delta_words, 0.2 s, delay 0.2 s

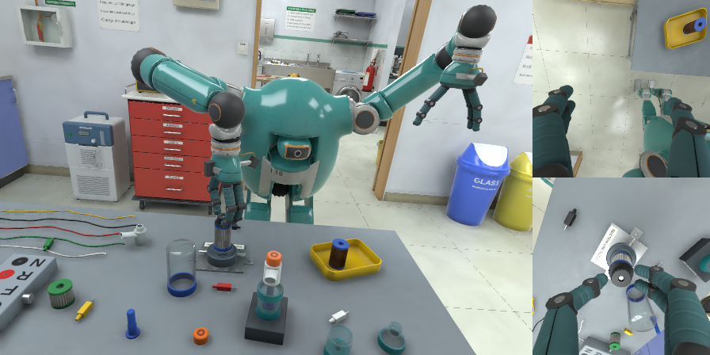R -65 374 648, 0 100 0, 59 0 -81, 37, tips 0 -28 146, 12 26 146, -12 26 146. L 480 163 836, 0 100 0, -100 0 -3, 126, tips 0 75 145, 12 -74 147, -12 -74 147. Base. Camera 500, 3 39 92, 100 -8 0

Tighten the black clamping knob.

R down 1 ccw 52 open 1t500501499i500500500m500499500 L right 0
